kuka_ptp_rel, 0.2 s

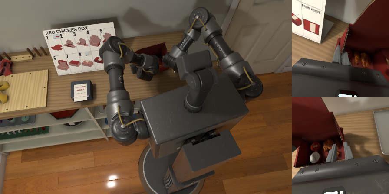R joints 99 0 -133 120 -80 -57 42, 548 -123 110, 78 0 -62, 0 -100 -1, 22. L joints 95 -5 -129 107 -79 -58 36, 584 66 105, 83 0 -55, 1 -100 1, 2. Torso joints 801. Base. Camera -205 249 1226, 43 -13 -90, -33 -94 -3

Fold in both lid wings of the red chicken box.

R: PTP_REL {A1 2.08, A2 5.17, A3 2.13, A4 3.88, A5 2.88, A6 2.45, A7 0.77}
L: PTP_REL {A1 -0.03, A2 -0.18, A3 0.14, A4 -0.58, A5 0.47, A6 0.32, A7 -0.84}
L: GRIP(0.3)
